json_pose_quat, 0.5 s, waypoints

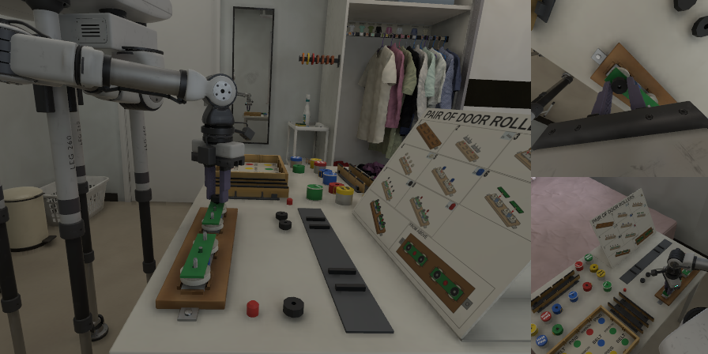R 542 -177 59, -1 0 -100, 95 -32 0, 27. Base. Camera 792 -794 274, -22 94 -25, 97 23 4
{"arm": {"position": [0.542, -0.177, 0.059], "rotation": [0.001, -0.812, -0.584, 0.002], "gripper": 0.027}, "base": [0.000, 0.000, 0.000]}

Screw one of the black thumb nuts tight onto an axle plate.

{"arm": {"position": [0.542, -0.177, 0.057], "rotation": [0.001, -0.999, -0.034, 0.001], "gripper": 0.000}}
